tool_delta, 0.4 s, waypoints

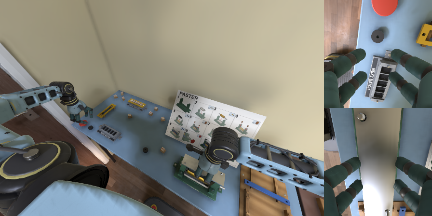R 171 505 146, 0 100 0, 48 0 88, 42, tips 19 -29 130, 19 29 131, -19 29 131, -19 -29 131. L -466 523 428, 0 100 0, 29 0 96, 32, tips 18 24 131, 19 -24 131, -19 -24 131, -19 24 131. Base. Camera 637, 0 71 70, 100 0 0

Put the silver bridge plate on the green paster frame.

R500500499500500500502t500498500i500502500m500502500r500498500 L500499534500500500539t500519500i500480500m500480500r500520500
